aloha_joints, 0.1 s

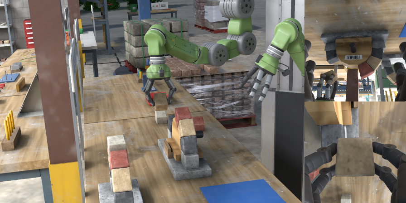R joints 21 -9 78 48 117 155 141, 497 -348 203, 5 3 -100, 68 -73 1, 44, tips 18 -30 146, 18 30 146, -18 30 146, -18 -30 146. L joints -23 -27 55 111 71 -141 -56, 402 -13 249, 31 -42 -85, 81 59 0, 126, tips 19 74 147, 18 -74 147, -18 -75 147, -18 74 147. Torso joints 814. Base. Camera 1828 535 652, -79 -55 -27, -55 83 -6
[-0.403, -0.479, 0.959, 1.938, 1.246, -2.464, -0.984, 1.00, 0.019, 0.074, 0.147, 0.018, -0.074, 0.147, -0.018, -0.075, 0.147, -0.018, 0.074, 0.147, 0.374, -0.151, 1.359, 0.840, 2.045, 2.703, 2.466, 0.35, 0.018, -0.030, 0.146, 0.018, 0.030, 0.146, -0.018, 0.030, 0.146, -0.018, -0.030, 0.146, 0.814, 0.000, 0.000, 0.000]

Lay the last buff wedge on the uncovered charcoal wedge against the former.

[-0.403, -0.479, 0.951, 1.943, 1.241, -2.458, -0.990, 1.00, 0.019, 0.075, 0.147, 0.018, -0.074, 0.147, -0.018, -0.074, 0.147, -0.018, 0.074, 0.147, 0.241, -0.237, 1.396, 0.849, 1.979, 2.704, 2.560, 0.22, 0.018, -0.010, 0.140, 0.018, 0.001, 0.136, -0.018, 0.002, 0.136, -0.018, -0.002, 0.137, 0.815, 0.000, 0.000, 0.000]
